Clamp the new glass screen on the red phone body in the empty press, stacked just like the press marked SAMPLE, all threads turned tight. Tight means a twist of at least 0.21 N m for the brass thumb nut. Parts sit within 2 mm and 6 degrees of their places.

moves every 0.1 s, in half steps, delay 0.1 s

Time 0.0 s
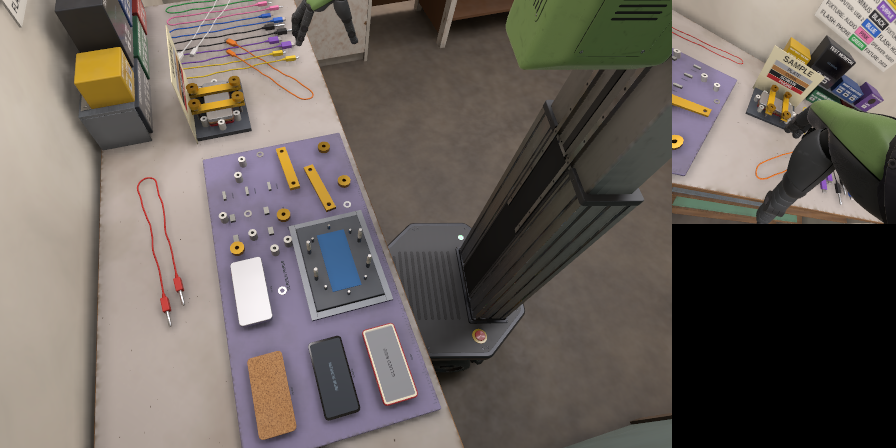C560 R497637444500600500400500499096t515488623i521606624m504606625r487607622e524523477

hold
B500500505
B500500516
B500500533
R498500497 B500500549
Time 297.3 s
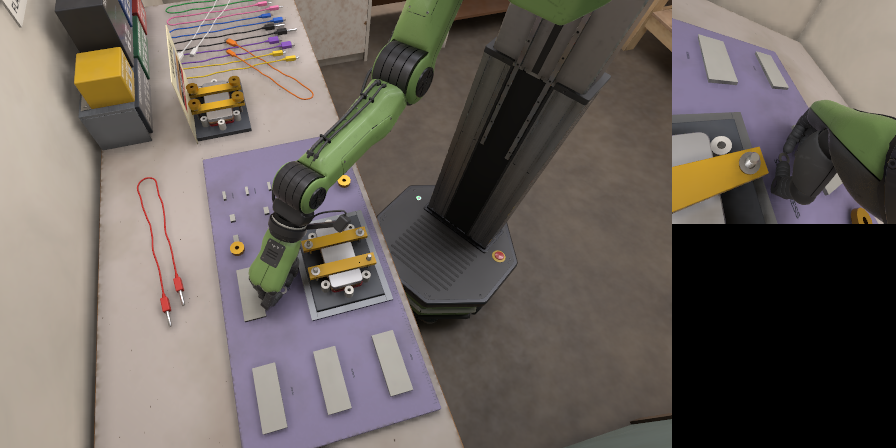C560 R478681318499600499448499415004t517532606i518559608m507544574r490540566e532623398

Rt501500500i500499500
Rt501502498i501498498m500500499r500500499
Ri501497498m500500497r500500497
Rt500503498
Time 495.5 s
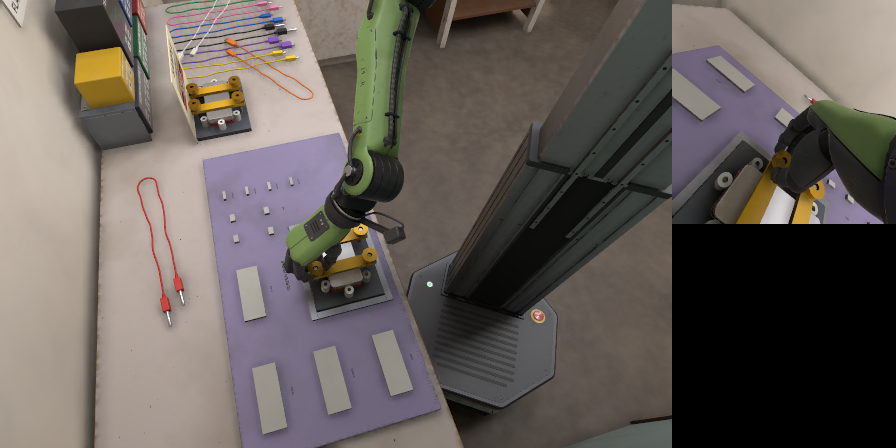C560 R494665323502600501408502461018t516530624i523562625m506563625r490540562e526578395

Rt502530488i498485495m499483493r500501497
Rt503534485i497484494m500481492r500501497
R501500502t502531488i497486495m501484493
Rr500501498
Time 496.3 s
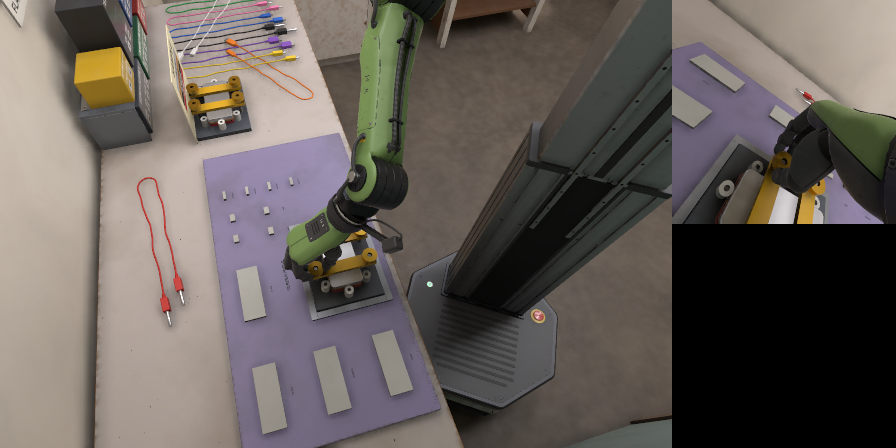C560 R494665322502600501403503478017t512530624i524560625m505564626r490542556e528581394

R500498500500568500500t509540480i497483493m500477488
R500500500500568500500t512542479m497475487
R499500503501568502500t515542479
R502500503501568502500t518542478i496487494m497474486
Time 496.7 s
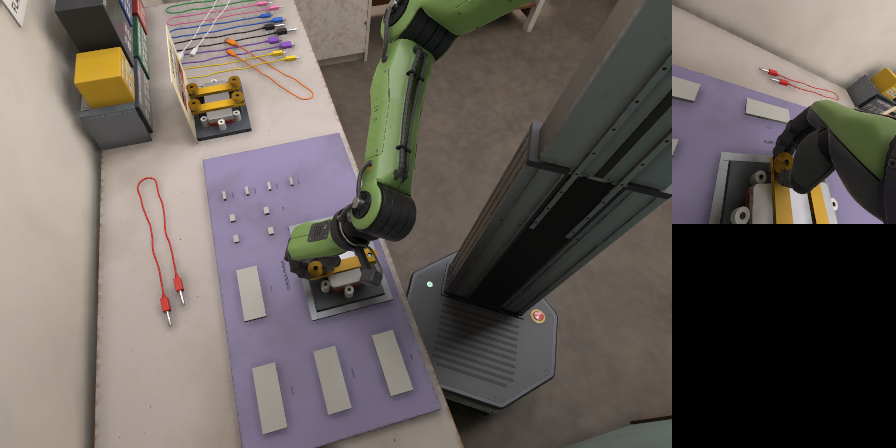C560 R494665322503600499403503525015t505531623i525557624m509565626r490543556e533591386

R504500502501554502500
R505500504503528501500t523541478m494472485
Rt526541479
Rt528541478m497471484
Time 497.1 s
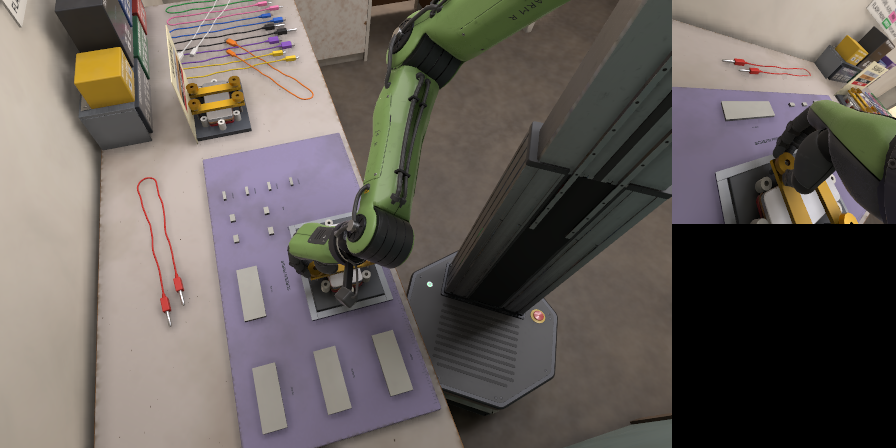C560 R493665321501600499415501552013t500533622i524555623m506566626r490543556e535596378

R505498504500502500500t528541478m500474486
Ri496486493
hold
R501500502500500500500
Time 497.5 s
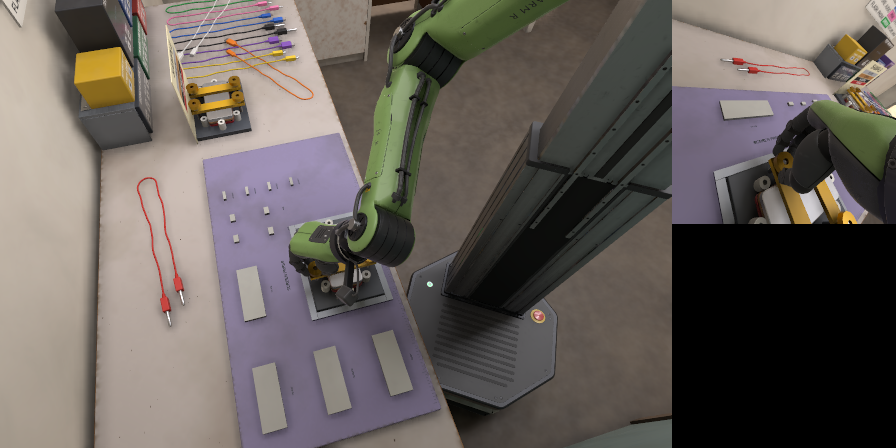C560 R494665322501600499415501552014t506532623i525558624m505564626r490543556e535597378

Ri495483493
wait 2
Rt516527490i497489496m501484493
Rt503505499i500498499m500497499
Rt500499500i501501500m500501500
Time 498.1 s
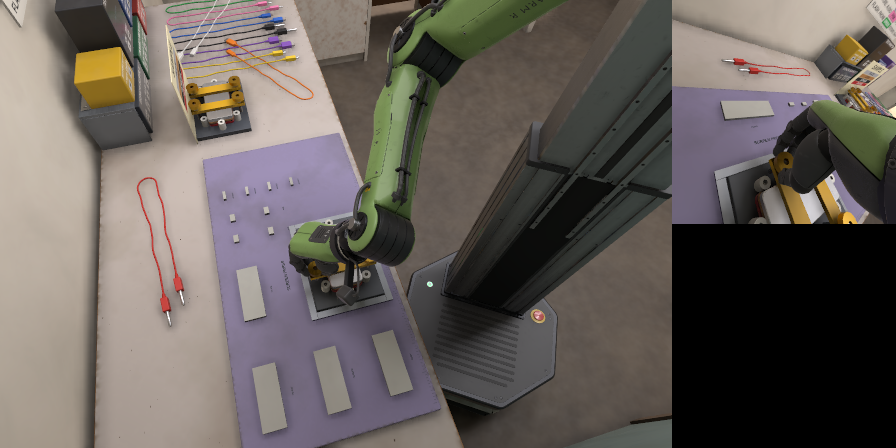C560 R493665322501600499414502552015t505531623i525558625m505564626r490543556e535596378

R501500502t500498500i500503500m499502500
Rt502497500i500505500m500503500
Rt503494500i500507500m500506499r500499502
Rt507490501i499512500m501507499r500499505
